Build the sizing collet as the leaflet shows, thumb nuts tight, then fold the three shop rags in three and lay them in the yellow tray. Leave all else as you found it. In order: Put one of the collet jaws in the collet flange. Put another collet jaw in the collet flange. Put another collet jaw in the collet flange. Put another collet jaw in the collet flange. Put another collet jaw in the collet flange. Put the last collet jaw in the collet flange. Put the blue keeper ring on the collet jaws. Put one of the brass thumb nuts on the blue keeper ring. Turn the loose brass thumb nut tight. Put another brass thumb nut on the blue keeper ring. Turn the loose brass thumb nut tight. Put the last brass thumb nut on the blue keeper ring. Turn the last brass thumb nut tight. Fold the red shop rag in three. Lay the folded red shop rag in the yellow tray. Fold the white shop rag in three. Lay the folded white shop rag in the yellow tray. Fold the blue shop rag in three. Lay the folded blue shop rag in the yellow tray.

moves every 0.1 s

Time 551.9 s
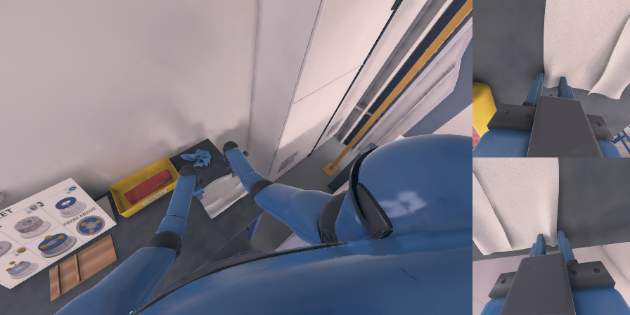C555 R494722377502600498439503579028e523638310 L448722343502600498561497421032e445642267

R502504498500500501492 L503504497500500500492
R503504497 L503504496
R502504498500500500492 L502505497500500500492
R503504497 L503505496
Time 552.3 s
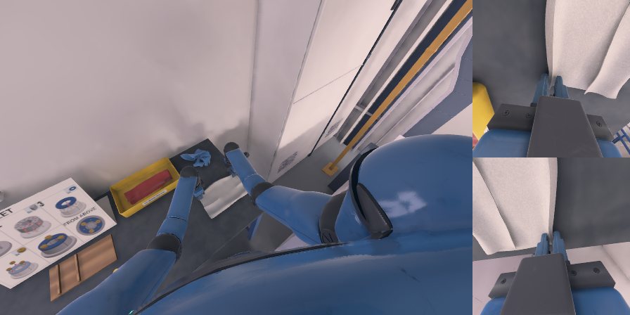C555 R495722376502600498439503579012e524640308 L449722341502600498561497420016e446643266

R502505499500500500495 L501504498500500501493
R502505498 L502504497
R502504498500500500497 L501505499500499500497
L501505498
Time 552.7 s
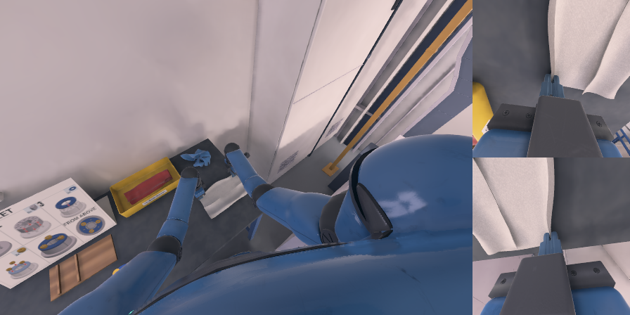C555 R496722375502600498439503579003e525641306 L450722340502600498561497421004e446643264

R502505498 L501504498500500500497
hold
hold
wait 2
R502502498500500501500 L501502498500500501500
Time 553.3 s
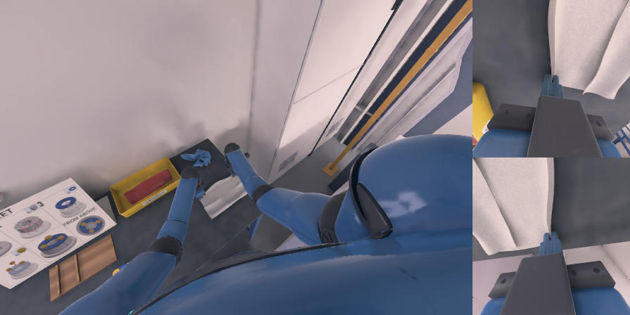C555 R496722375502600498439502579003e525641306 L450722340501600499561498421002e446644264

R503500497501500502500 L501499497501500501500
R503494497503500503500 L502493497503500503500
R503488496504500504500 L503487496505500504500
R504485494505501504500 L503486494505500504500
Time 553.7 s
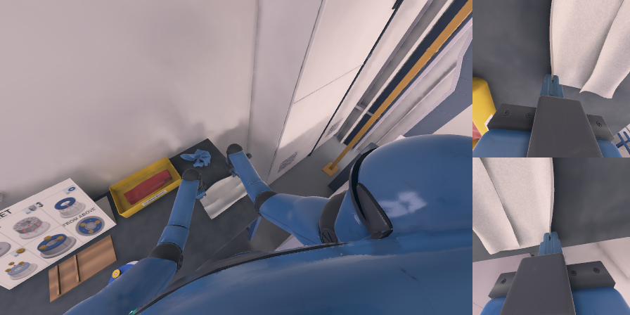C555 R497719373497600502439497579003e529645299 L450719338497600503561504421002e447646257

R505486493506501504500 L504487493505500504500
R505488493506500504500 L505488493505500504500
R506490492505500504500 L506490492505500504500
R507492492505500504500 L507491492505500504500
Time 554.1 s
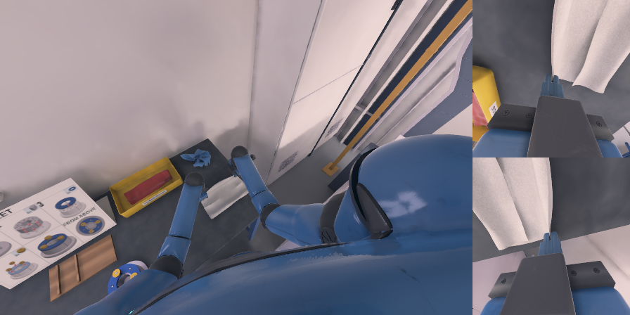C555 R499714370491599511440486579003e533649290 L453714335491599511560514421002e448649250

R508493491505500504500 L508492491505500504500
R508493490505500504500 L508494489505500504500
R508495488505500504500 L507495488505500504500
R508496488505500503500 L508496489505501504500
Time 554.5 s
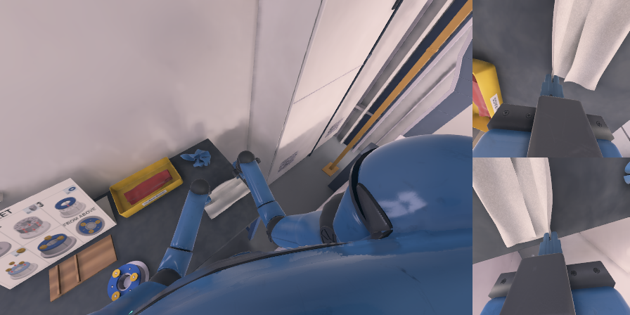C555 R502711365485597518441476578003e538652279 L456711330485597518559523423002e449652241

R508497489505500503500 L508497489505500504500
R509499489504500504500 L508499489505500504500
R509501489505500504500 L509501489505500503500
R508502489505500504500 L509502488505500503500
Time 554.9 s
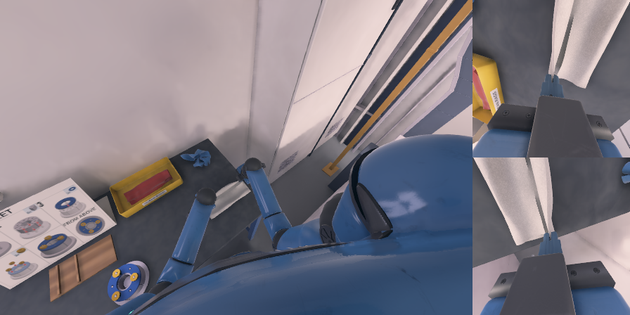C555 R506710360480595526443468575003e542654269 L460710326480595526557533425002e449653234

R508503489505500504500 L508503488505500504500
R508505489506500504500 L507505489505500504500
R508506490506500504500 L507506491505500504500
R507508491506500504500 L507508491506500505500
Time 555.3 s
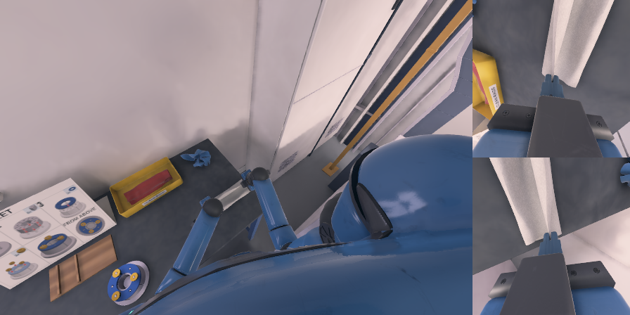C555 R510712356474591533445458572003e545654259 L463712321474591533555542428002e448654228

R506510492506500504500 L506510492506500505500
R504511494506500505500 L504511493506500504500
R503511495506500505500 L503511495506500504500
R503509497505500504500 L502509497505500504500
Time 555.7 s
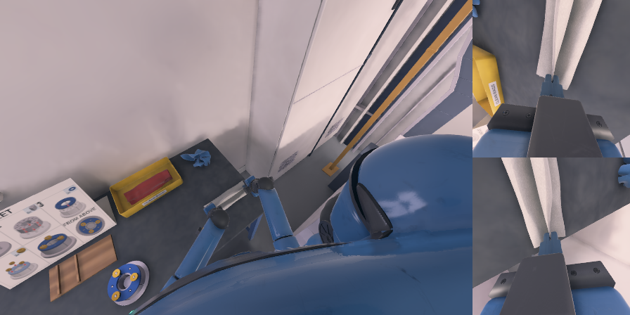C555 R512717353468585541449448568003e547654251 L465717318468585541552552432002e447654224

R501506498503500502500 L501506498
R500503500502500501500 L501503499501500501500
L500501500
hold
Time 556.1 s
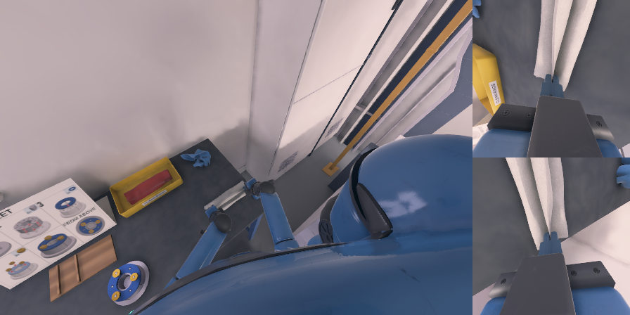C555 R512718352466583544450444566003e547653250 L466718317466583544550555434002e447654224

hold
R500500500500500500535 L500500500500500500536
hold
hold
hold
